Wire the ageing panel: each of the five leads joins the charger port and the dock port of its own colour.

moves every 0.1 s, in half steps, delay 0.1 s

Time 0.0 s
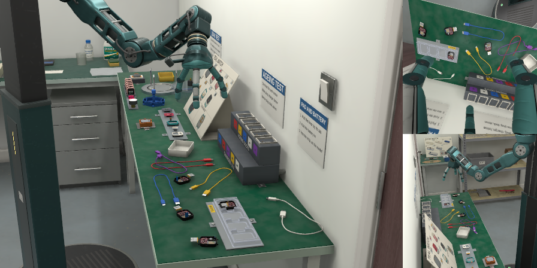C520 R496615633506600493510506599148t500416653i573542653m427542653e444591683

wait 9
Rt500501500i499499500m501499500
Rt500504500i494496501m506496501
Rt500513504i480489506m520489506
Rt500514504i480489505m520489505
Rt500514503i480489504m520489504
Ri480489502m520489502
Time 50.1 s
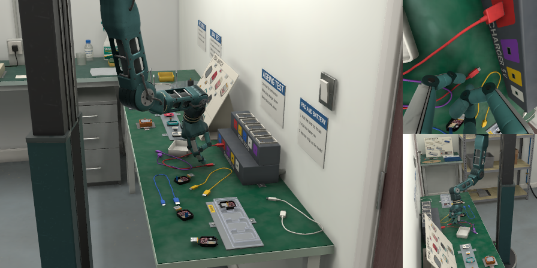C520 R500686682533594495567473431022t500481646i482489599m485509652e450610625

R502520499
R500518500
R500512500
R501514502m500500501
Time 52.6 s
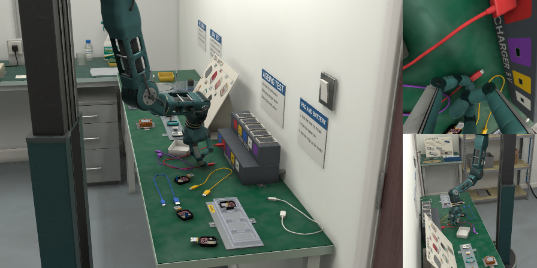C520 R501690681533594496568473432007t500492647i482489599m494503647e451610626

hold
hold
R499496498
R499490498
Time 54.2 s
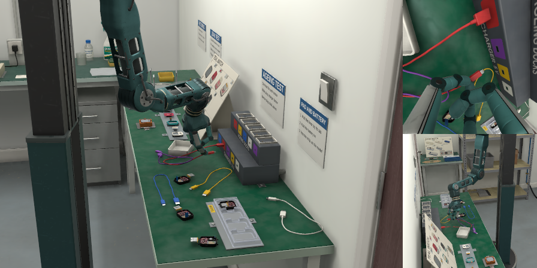C520 R501679681533594495568473432007t500492646i482489599m494503647e449610624

R508440549502506506500
R511434559502506506500
R516434571502508506500
R520442578502510509500
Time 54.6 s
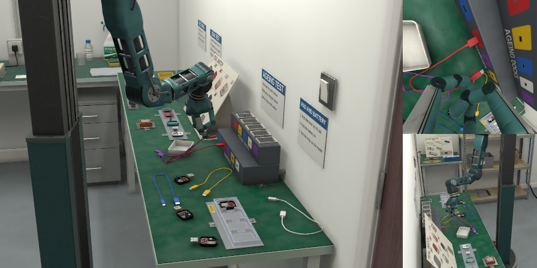C520 R503666693530595496566476428007t500492646i482489599m494503647e454609631

R524464582502510509500
R527486580501510507500
R527504564501508504500
R525514544503506503500
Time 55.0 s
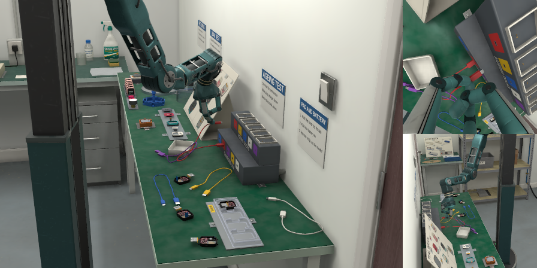C520 R508659710524597494561480423007t500492646i482489599m494503647e464602645

R519520525
R519518515
R516516510
R515512508500502500500
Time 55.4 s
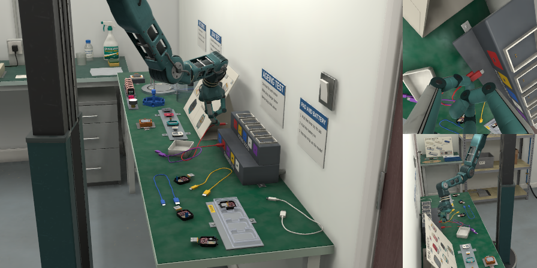C520 R513663715523597495560482422007t500492646i482489599m494503647e469597652

R515506505
R517500504
hold
R503500500
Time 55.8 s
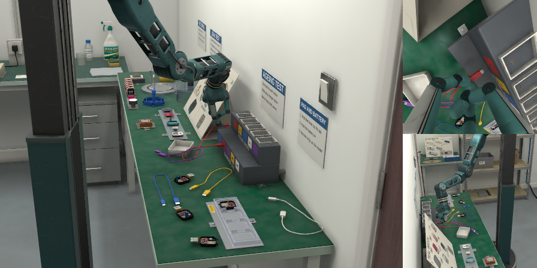C520 R516665716523597494559482422007t500492646i482489599m494503647e472594655

hold
hold
hold
R511500501501498502500
R521498503503498503500
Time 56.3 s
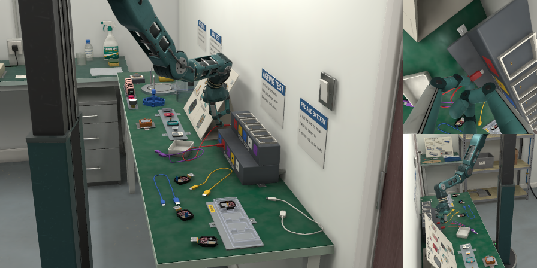C520 R516665716523597494559482422007t500492646i482489599m494503647e472594655

R521498503
R513498502
R506500500
R506500500
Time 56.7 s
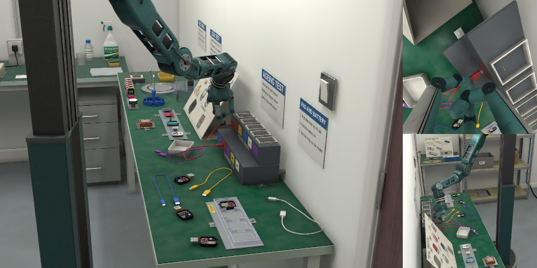C520 R520664717521598496560483422007t500492646i482489599m494503647e476591657

R507498502
R510498502
R510498502
R513498502
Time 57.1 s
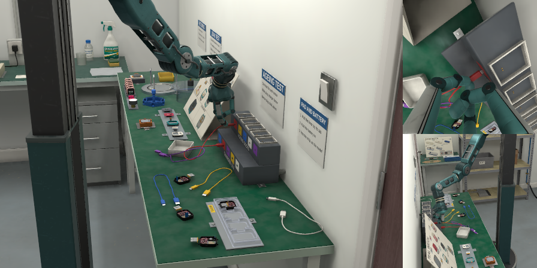C520 R520664717521598496560483422007t500492646i482489599m494503647e477590657

R515498503
R517496504
R520496504
R521496503
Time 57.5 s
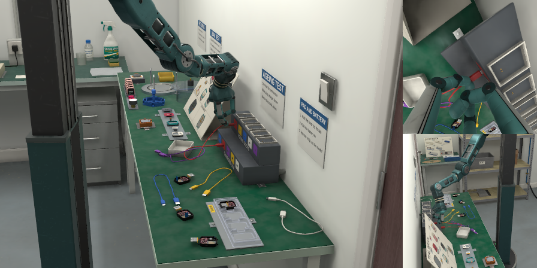C520 R521664717521598495561483422007t500492646i482489599m494503647e478589658

R522496504
R525496505t500502501
R525494505t500506498
R525494505t500509496
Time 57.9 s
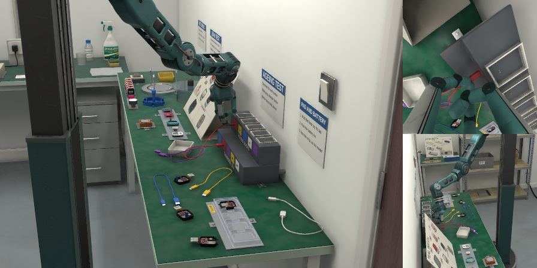C520 R522664717520598495561484422007t500492646i482489599m494503647e479587659

Rt500513492
Rt500515491
Rt500516490
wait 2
R528494505
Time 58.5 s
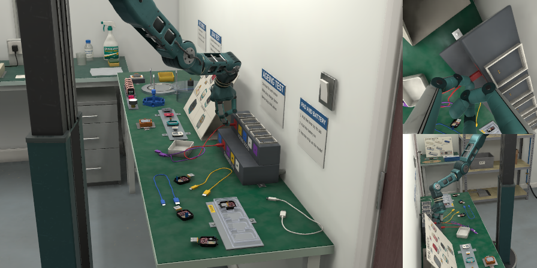C520 R522664717520598495561484423007t500492647i482489599m494503647e480587659

R531494505
R534494505
R536492505
R538492507
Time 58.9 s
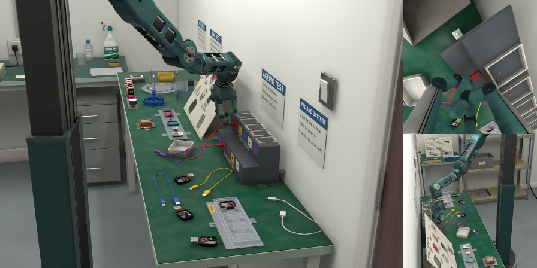C520 R522664717519598495561484423007t500492647i482489599m494503647e480586660

R541492507
hold
Rt500504498
Rt500508495
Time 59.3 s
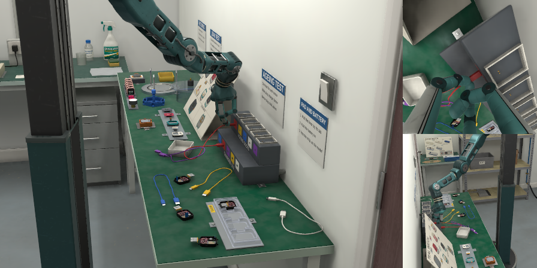C520 R522664717518598495561484423007t500492647i482489599m494503647e481585660

Rt500509493
Rt500512492
Rt500515491
R532494509t500519488
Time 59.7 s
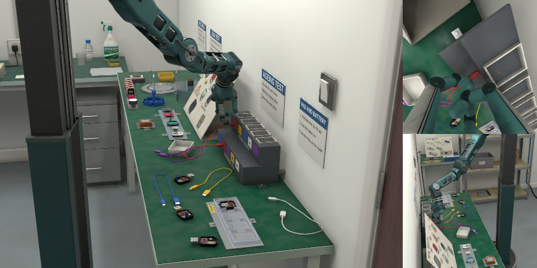C520 R522664717518598494561484423008t500490647i482489599m495503647e481585660

R528494508
R521496506
R515496505
R511498504
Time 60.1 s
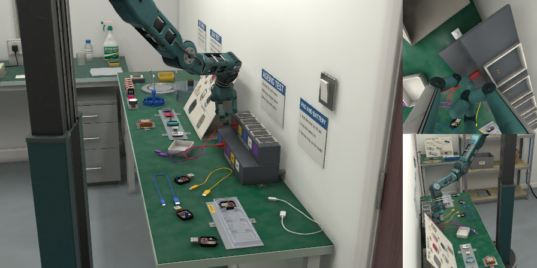C520 R522664717520598495561484423008t500491647i482489599m495503647e480587659

R507498502
R503498500
R500498500
Rt500504499
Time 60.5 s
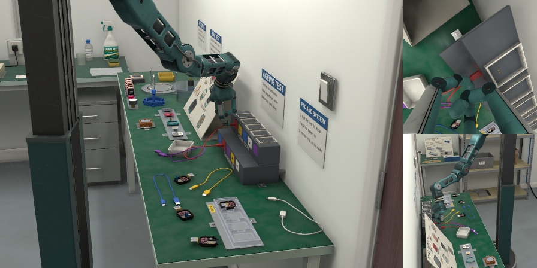C520 R522664717521598496561483422007t500492647i482489599m495503647e478589658

Rt500507497
Rt500510494
Rt500511492
Rt500497497m495503501
Rt500487501m488507504
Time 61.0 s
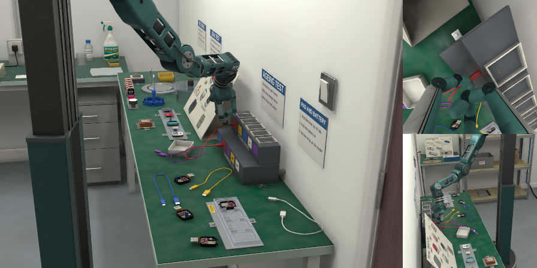C520 R522664717521598496560483422007t500492647i482489599m495503647e478589658

Rt500487501m487508505
R499500498t500488500m485509505
Rt500496500m495503503
Rt500501500m501499501
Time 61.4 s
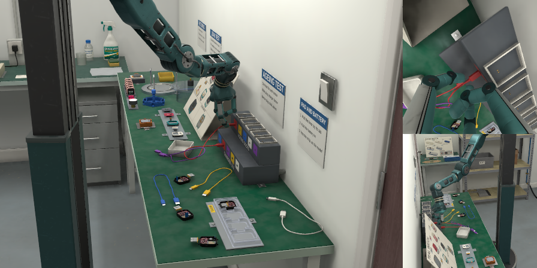C520 R522664717522598496560483422025t500479647i482489599m482510651e478589658

Rt500503500
Rt500503500m504498499
Rm502499500
hold
